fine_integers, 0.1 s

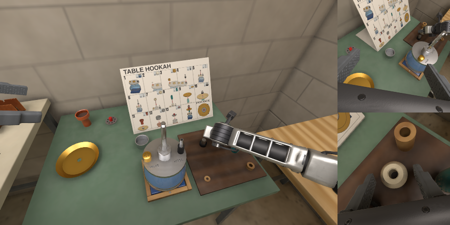R 534 -215 28, 56 -24 -79, -40 -92 0, 65. L 361 290 365, 58 -58 -57, -71 -71 0, 110. Base. Head 0 43. Camera 123 0 559, 73 0 -68, 0 -100 0
53381,-21500,2830,27957,-5812,9523,6458,36057,28977,36548,23169,-9630,12127,11000,0,0,0,-13,7521

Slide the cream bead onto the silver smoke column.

53877,-21702,2027,27956,-5806,9589,6458,36053,28977,36549,23167,-9633,12127,11000,-22,-1,0,-32,7513
